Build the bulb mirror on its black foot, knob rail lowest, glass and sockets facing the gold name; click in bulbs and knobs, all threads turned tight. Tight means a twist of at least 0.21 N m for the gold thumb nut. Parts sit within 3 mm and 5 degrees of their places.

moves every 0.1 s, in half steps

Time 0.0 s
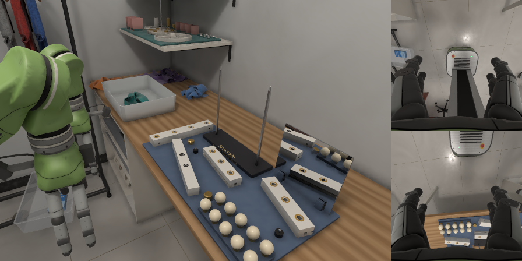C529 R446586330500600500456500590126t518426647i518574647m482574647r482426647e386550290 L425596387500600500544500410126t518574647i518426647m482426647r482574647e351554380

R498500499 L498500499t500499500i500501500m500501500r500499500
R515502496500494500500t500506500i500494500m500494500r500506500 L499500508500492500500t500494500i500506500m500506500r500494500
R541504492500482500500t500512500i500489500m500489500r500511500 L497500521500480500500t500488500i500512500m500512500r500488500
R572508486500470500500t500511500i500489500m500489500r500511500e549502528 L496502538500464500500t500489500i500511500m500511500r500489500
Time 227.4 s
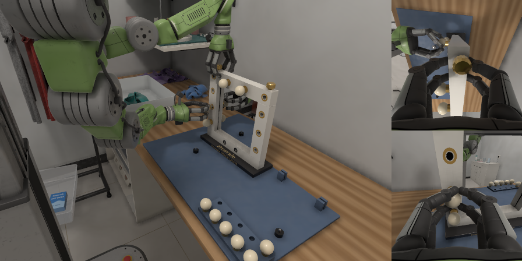C529 R513604485589508545545500411000t521497644i518510647m482509646r482483649e453572385 L527566489503600502582496556026t519523644i518481643m482481643r482523644e457526459

R506504501
hold
R507502504
R507500504
hold
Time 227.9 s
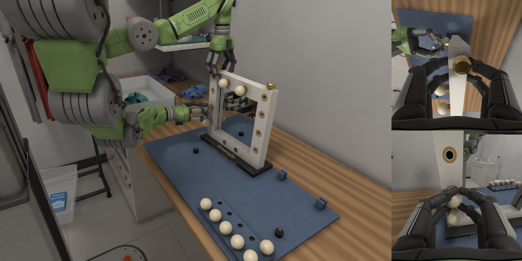C529 R513604485589508545545500411000t521497643i518510647m482509646r482483649e453572385 L527566489503600502582496556026t519523644i518481643m482481643r482523644e457526459

R503500502
R503502504
hold
R501502503
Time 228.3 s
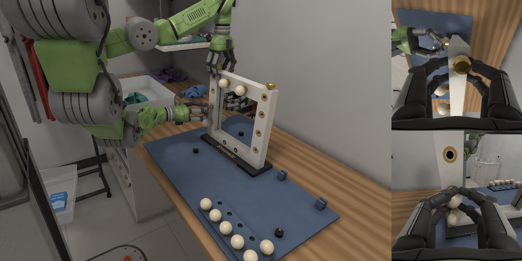C529 R513604485589508545545500411000t521497643i518510647m482509646r482483649e453572385 L527566489503600502582496556026t519523644i518481643m482481643r482523644e457526459

R501502503
R503504504
R504502505
hold
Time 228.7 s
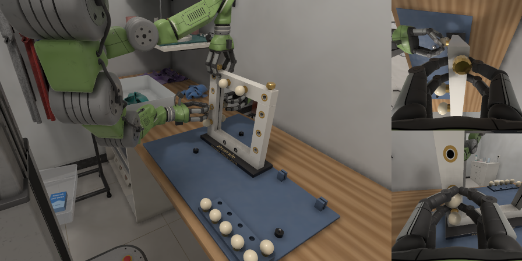C529 R513604485589508545545500411000t521497643i518510647m482509646r482483649e453572386 L527566489503600502582496556026t519523644i518481643m482481643r482523644e457526459

R505502503
R507502504
R507502504
R507502504500504500500
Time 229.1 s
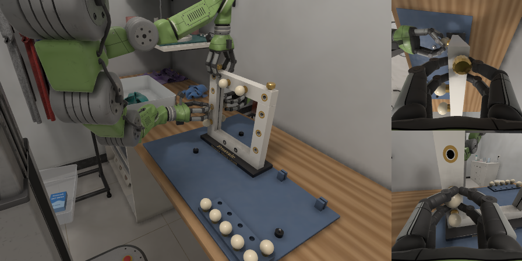C529 R514604486589508545545500411000t521497643i518510647m482509646r482483649e453572386 L527566489503600502582496556026t519523644i518481643m482481643r482523644e457526459

R507504504500506500500
R509502505501506498500
R510502506501506498500
hold
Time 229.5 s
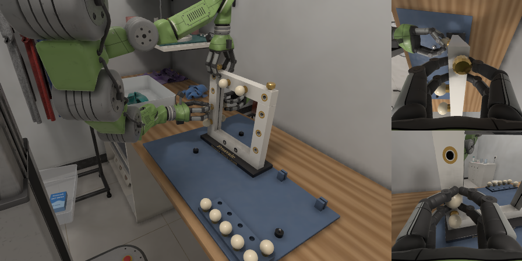C529 R514604486591507541541500409000t521497643i518510647m482509646r482484648e453571390 L527566489503600502582496556026t519523644i518481643m482481643r482523644e457526459

R511502504500504500500
R512500502
R511500504
R513500505
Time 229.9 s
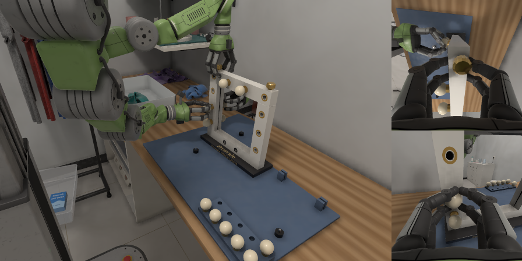C529 R514604486591507540540500408000t521497643i518510647m482509646r482485647e453570391 L527566489503600502582496556026t519523644i518481643m482481643r482523644e457526459

hold
R511500504502502501500
hold
R503502502498500499500 L503502502500500500500
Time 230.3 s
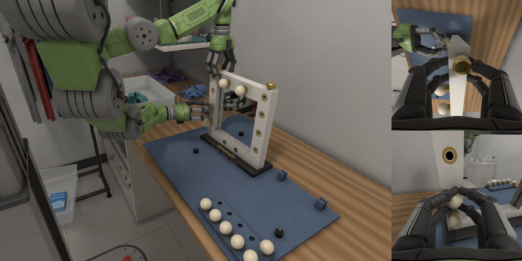C529 R514604486591507540540501408000t521498643i518511647m482509646r482485647e453570391 L527566489503600502582496556026t519523644i518481643m482481643r482523644e457526459

hold
R506502501500500500500
hold
hold
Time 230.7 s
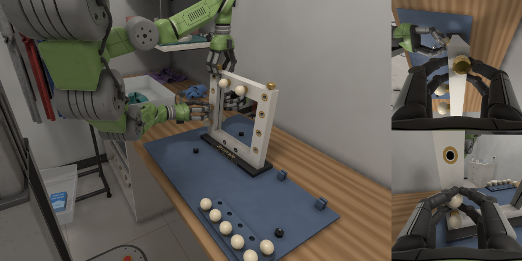C529 R514604487591507540540500409000t521498643i518511647m482509646r482485648e453570390 L527565489503600502583497556026t519523644i518480643m482481643r482523645e457525459

hold
R503502499 L502512501
R501502498 L502518501
L502524501
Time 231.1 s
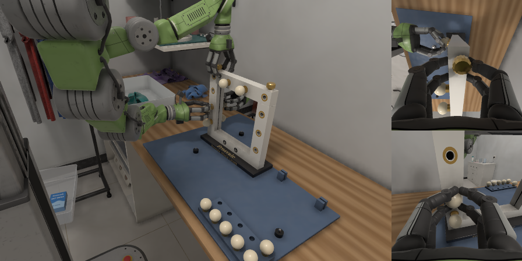C529 R514604486591507540540500409000t521497644i518511647m482509646r482484648e453570390 L527565489504600502583496556026t519523644i518480643m482481643r482523645e457526459

L502530501
L502532501
hold
hold
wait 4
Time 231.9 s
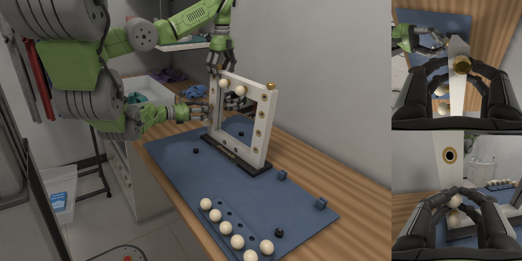C529 R514604486591507540540500408000t521496644i518510647m482509646r482484648e453570390 L527566489504600502582495556026t519523644i518480643m482481643r482523644e457526459

R511502504
R518500508
R524500511
R525498512
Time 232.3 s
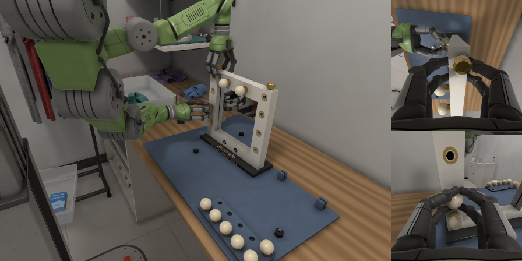C529 R515604487591507541541500409000t521498643i518511647m482509646r482486647e454570391 L527566489504600502583495556026t519523644i518481643m482481643r482523645e457526459

R525498509
R521498507
R512500500
R501500494t497492504
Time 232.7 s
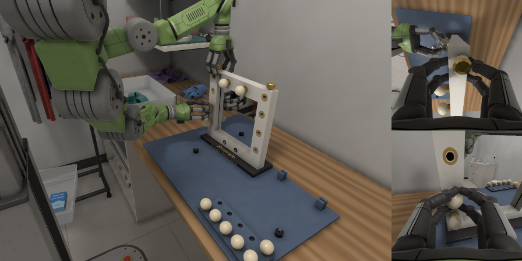C529 R514604486591507541541500409000t521497643i518511647m482509646r482485647e454570390 L527566489504600502583495556026t519523644i518481643m482481643r482523644e457526459

R502500497
hold
R506500501
hold
hold
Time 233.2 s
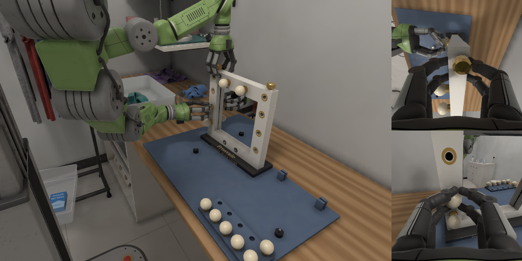C529 R514604486591507540540500409000t521496644i518510647m482509646r482483648e453570390 L527566489504600502583495556026t519523644i518480643m482481643r482523644e457526459

R512500507
R521500512
R526500515
R529500514
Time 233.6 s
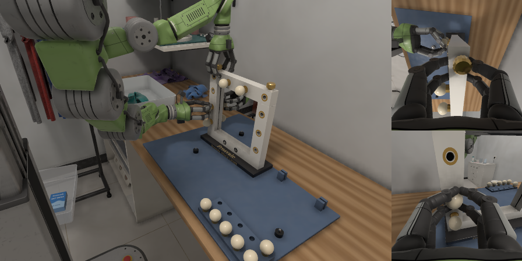C529 R515603487591507541541500409000t521499642i518511647m482509646r482486647e454570391 L527566489504600502583495556026t519523644i518481643m482481643r482523645e457526459

R528500511
hold
hold
R510504503t500499501i500499500r500502500
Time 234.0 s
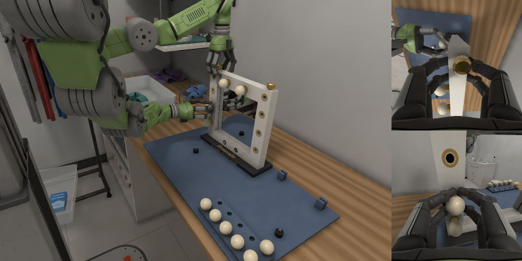C529 R518603488591507540540500409000t519493645i518509646m482509646r482490646e455569393 L527566489504600502583495556026t519523644i518481643m482481643r482523644e457526459

R513504505
R513504505t500497501r500501499
hold
hold
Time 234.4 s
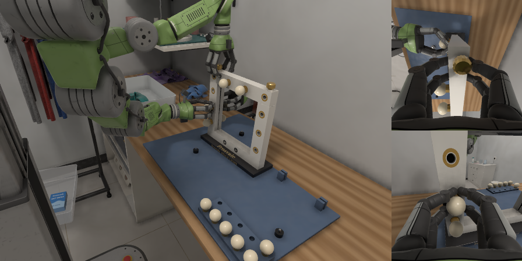C529 R518603489591506540541500409000t519494644i518509646m482509646r482491646e455569393 L527566489504600502583495556026t519523644i518481643m482481643r482523645e457526459

hold
R504504497t500500501i500496498m500495498r500504499
R493504492t500503499i500491496m500491496r500509496
R486504488t500502500i500494498m500494498r500506498
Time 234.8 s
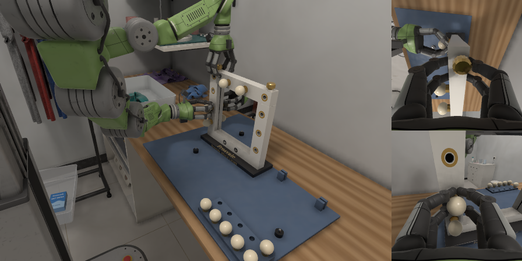C529 R517603488591507540540500408000t519493645i518507645m482506645r482493645e455569392 L527566489504600502583495556026t519523644i518480643m482481643r482523644e457526459

R484502488t500496502i500504502m500504502r500496502
R492502493r500496502
R499504497
hold
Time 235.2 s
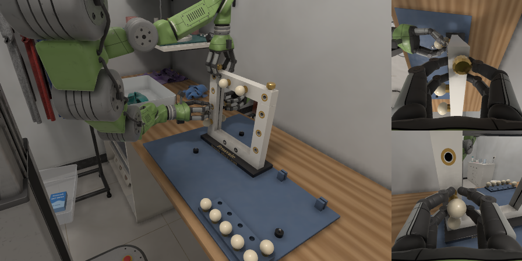C529 R515603486591507540540500408004t519490647i518510647m482510647r482490647e454570390 L527566489504600502583495556026t519523644i518480643m482481643r482523644e457526459

hold
hold
hold
hold
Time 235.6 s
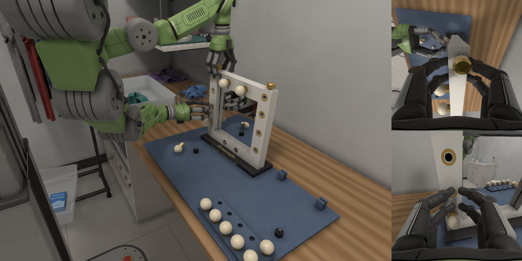C529 R514603486591507540540500408004t519490647i518510647m482510647r482490647e454570390 L527566489504600502583495556026t519523644i518480643m482481643r482523644e457526459

hold
hold
hold
hold
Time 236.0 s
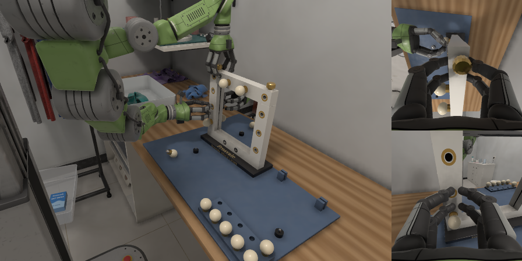C529 R514603486591507540540500408004t519490647i518510647m482510647r482490647e454570390 L527566489504600502583495556026t519523644i518480643m482481643r482523644e457526459

hold
hold
hold
hold
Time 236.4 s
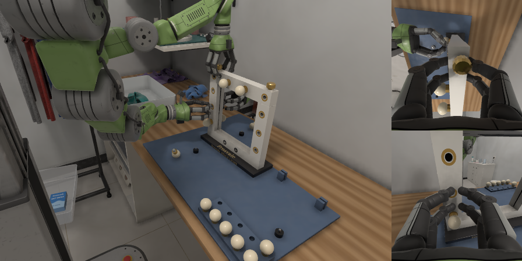C529 R514603486591507540540500408004t519490647i518510647m482510647r482490647e453570390 L527566489504600502583495556026t519523644i518480643m482481643r482523644e457526459

hold
hold
R502502501
R499502502t500498500i500502500m500503500r500497500
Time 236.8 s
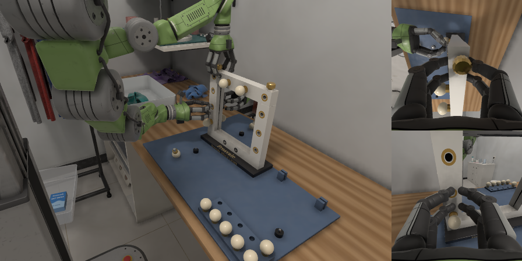C529 R514603486591507540540500408004t519490647i518510647m482510647r482490647e453570390 L527566489504600502583495556026t519523644i518480643m482481643r482523644e457526459

Rt500492500i500508500m500508500r500492500
Rt500490500i500510500m500510500r500490500
Rr500492500
hold
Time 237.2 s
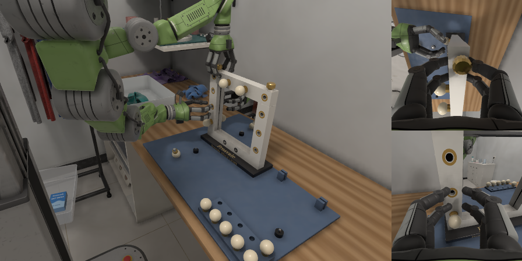C529 R514603486591507540540500408023t519480647i518519647m482519647r482481647e453570390 L527566489504600502583495556026t519523644i518480643m482481643r482523644e457526459

hold
hold
R500502504
R495502509t500503500i500496500m500497500r500503500
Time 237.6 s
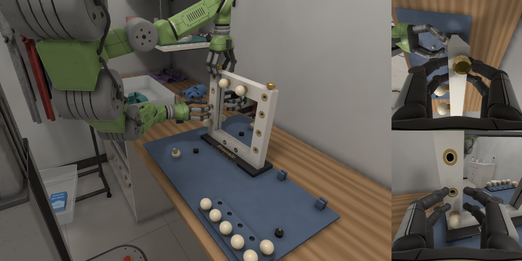C529 R513603486591507540540500408025t519479647i518520647m482521647r482479647e453570390 L527566489504600502583495556026t519523644i518480643m482481643r482523644e457526459

R496502507t500506500i500494500m500495500r500505500
Ri500494500m500495500r500505500
Rt500506500i500494500m500495500r500505500
Rt500502499i500497499m500498499r500502499
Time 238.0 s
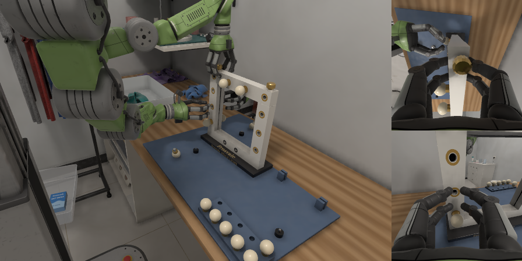C529 R513603487591507540540500408011t519487647i518513647m482515647r482485647e453570391 L527566489504600502583495556026t519523644i518480643m482481643r482523644e457526459

Rt500511495i500483492m500484493r500516493
Rt500501500i500499500m500498500r500502500
Rt500506498i500490497m500491497r500509497
Rt500509497i500488495m500488495r500511495
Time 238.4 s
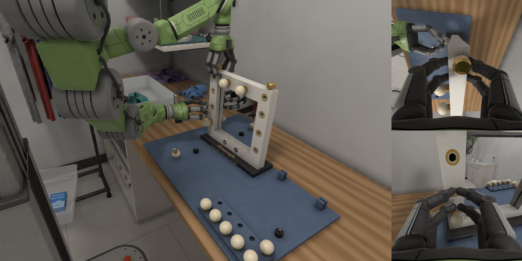C529 R513603487591507540540500408000t519492645i518505644m482507644r482493644e453570391 L527566489504600502583495556026t519523644i518480643m482481643r482523644e457526459

Rt500497501i500506502m500504502r500496502
Rt500495502
hold
Ri500503501
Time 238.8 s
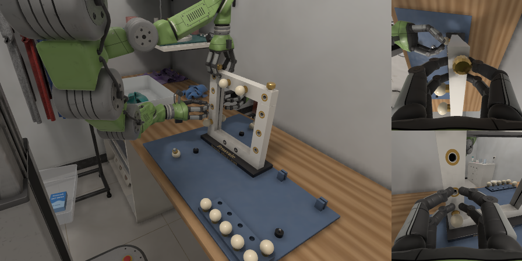C529 R513603487591507540540500408007t519488646i518512646m482511646r482489646e453570391 L527566489504600502583495556026t519523644i518480643m482481643r482523644e457526459

R500502500t500497500i500504500m500504500r500496500
R483502490t500491500i500509500m500509500r500491500
R469500473500502504500t500487500i500514500m500514500r500486500
R491496442505512516500t500489500i500512500m500512500r500488500
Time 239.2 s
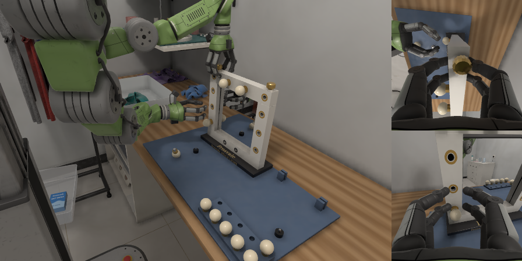C529 R508603482592509539539502408029t519477647i518522646m482522646r482478646e451571387 L527566489504600502583495556026t519523644i518481643m482481643r482523644e457526459

R525496411509522528500
R543496391512528536500
R548496382512530539500
R551494382512530539500
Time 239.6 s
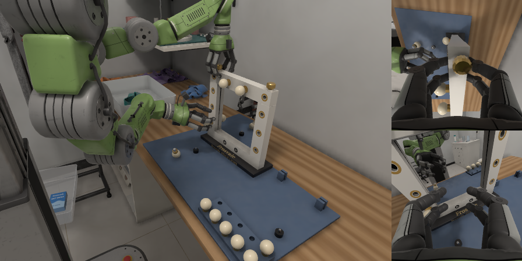C529 R516602458592532523518518403037t519473646i518527646m482526646r482473646e453574370 L527566489504600502583495556026t519523644i518480643m482481643r482523644e457526459

R551494382511532538500
R551496382512532539500
R551496382511532541500
R552496380511532541500
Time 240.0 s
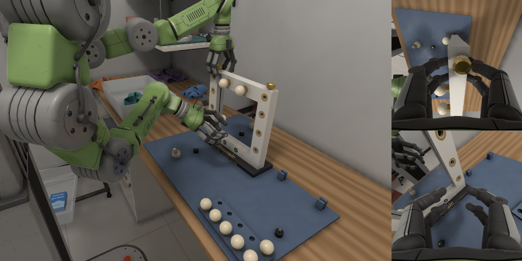C529 R526601432582557507489528404037t519473646i518527646m482527646r482473646e453573356 L527566489504600502583495556026t519523644i518481643m482481643r482523644e457526459

R552496380512532539500
R552496380511532538500
R552496380510532540500
R554496379511532541500
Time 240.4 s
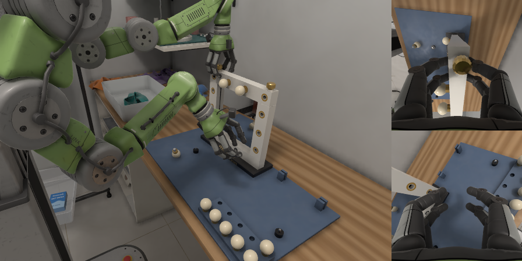C529 R535601405562578497460529413037t519473646i518527646m482527646r482473646e450571349 L527566489504600502583495556026t519523644i518481643m482481643r482523644e457526459

R554496379511532541500
R552496378510530540500
R552498378510530540500
R553498376510532540500
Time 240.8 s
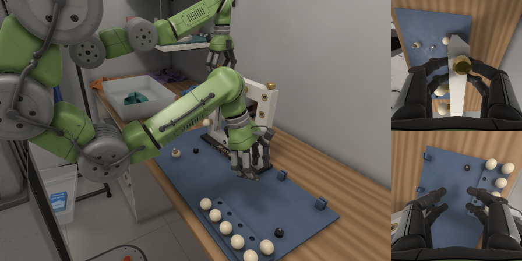C529 R545600379536593495435520426037t519473646i518527646m482527646r482473646e455567353 L527566489504600502583495556026t519523644i518481643m482481643r482523644e457526459

R555496377511532541500
R554496379511530541500
R551496384509528537500
R540498408507524529500
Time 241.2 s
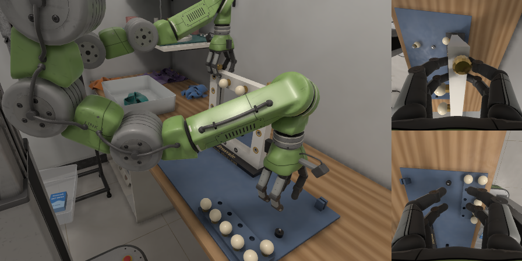C529 R554599354507600499418505443037t519473646i518527646m482527646r482473646e474559352 L527566489504600502582495556026t519523644i518480643m482481643r482523644e457526459

R529498436504518521500
R516500468
R508500491498502503500
hold
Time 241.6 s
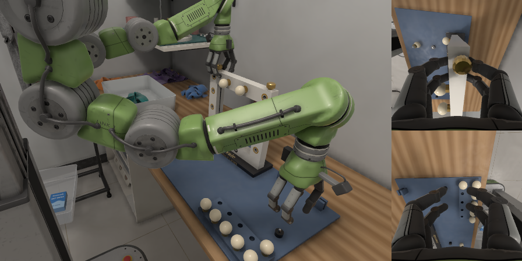C529 R557599347500600500415500448037t519473646i518527646m482527646r482473646e483555350 L527566489504600502583495556026t519523644i518480643m482481643r482523644e457526460

R503500504
hold
hold
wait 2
R502500505
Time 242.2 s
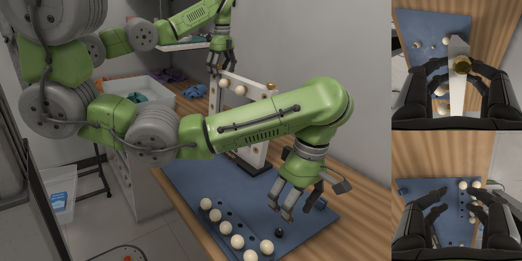C529 R557599347500600500415500448037t519473646i518527646m482527646r482473646e483555350 L527566489504600502583495556026t519523644i518480643m482481643r482523644e457526459

hold
hold
hold
R501510503501488503500t500505500i500495500m500496500r500504500
R500518504502472505500
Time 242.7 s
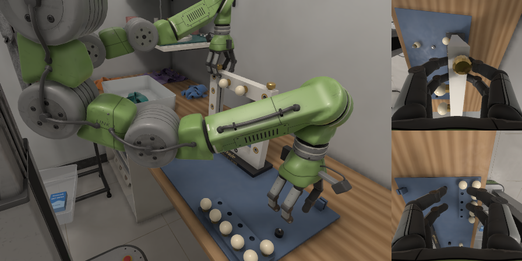C529 R556600347499600500416499445035t519475646i518526646m482526646r482474646e483555350 L527566489504600502583495556026t519523644i518480643m482481643r482523644e457526459

R498526503501456510500t500505500m500496500r500504500
R495530504503444511500t499500500i500499500m500499500r500501500
R494534503502440513500t500510497i500485496m500485496r500514496
R494534503502440513500t500501500i500498500m500499500r500501500
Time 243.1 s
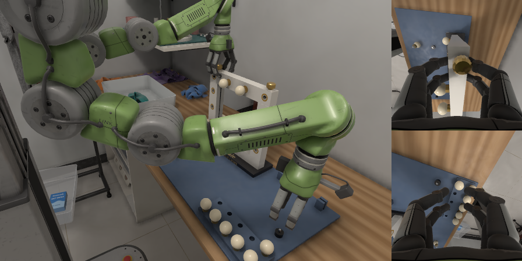C529 R555606348491600500444495418023t518481646i518519646m482520646r482480645e485553350 L527566489504600502583495556026t519523644i518481643m482481643r482523644e457526459

R495534504502438513500t500508498i500489497m500490497r500510497
R494536506504438514500t500496502i500505502m500505502r500496502
R493536505504438514500
R494534503503438511500
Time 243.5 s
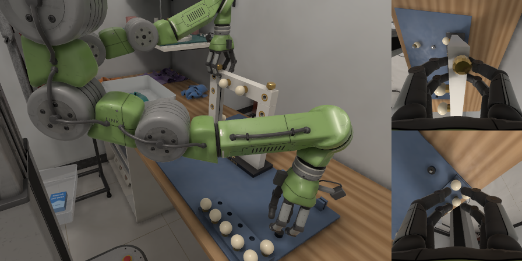C529 R553613348482598496487494401020t518481646i518517646m482518646r482482646e488552351 L527566489504600502583495556026t519523644i518480643m482481643r482523644e457526459

R494534506503438511500t500498500
R494534506502438513500
R493534505502440513500i500501500
R493536505503444511500
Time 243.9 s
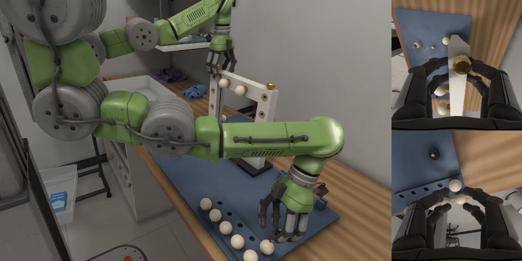C529 R551620348476596489534497406024t518479647i518520647m482520646r482480646e489551352 L527566489504600502583495556026t519523644i518480643m482481643r482523644e457526459

R497536505502460508500
R501536503500478504500
R501524503
hold
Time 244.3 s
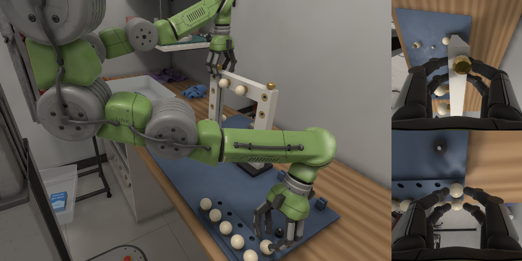C529 R550627348475596484552500415025t518479647i518520647m482520646r482480646e490553353 L527566489504600502583495556026t519523644i518480643m482481643r482523644e457526459

hold
R503500502500500500500
hold
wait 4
R501500503
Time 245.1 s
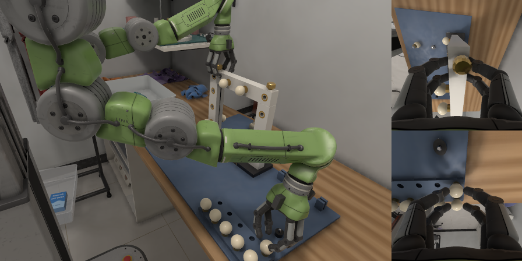C529 R550627348475596485552500415025t518479647i518520647m482520646r482480646e490553353 L527566489504600502583495556026t519523644i518480643m482481643r482523644e457526459

hold
hold
hold
R500518500
R498534499
